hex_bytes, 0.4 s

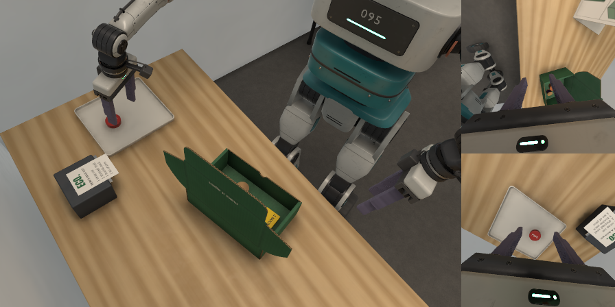R -275 835 671, -11 99 5, -41 0 -91, 84. L 346 748 358, -39 92 2, -62 -24 -75, 60. Base. Camera 947, 3 85 53, 100 -4 0

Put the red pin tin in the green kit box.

60A7C19847E681379758B80080080080080080087C800800800
